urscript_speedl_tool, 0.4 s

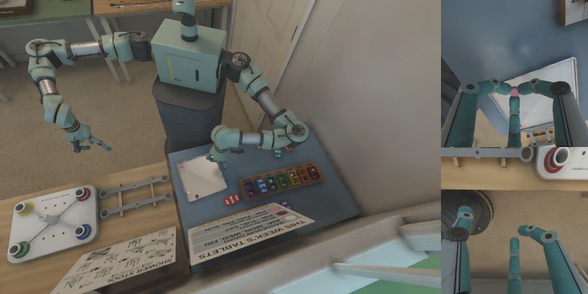R -534 860 444, 0 100 0, -98 0 21, 62, tips 0 -85 146, 13 8 147, -14 8 147. L 60 907 401, 0 100 0, 49 0 -87, 12, tips 0 14 131, 12 -7 131, -12 -7 131. Base. Camera 959, 7 88 47, 100 -7 0

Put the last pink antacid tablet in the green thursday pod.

speedl(in_tool([0.000, -0.002, -0.001, 0.00, 0.00, 0.00]), a=5) # right
rq_move(145) # right
set_thumb([0.000, 0.000, 0.000]) # right
set_index([0.000, 0.000, 0.000]) # right
set_middle([0.000, 0.000, 0.000]) # right
speedl(in_tool([0.196, 0.206, 0.000, 0.00, 0.00, 0.00]), a=5) # left
rq_move(255) # left
set_thumb([0.000, 0.000, 0.000]) # left
set_index([0.000, 0.000, 0.000]) # left
set_middle([0.000, 0.000, 0.000]) # left
set_base([0.000, 0.000, 0.000])
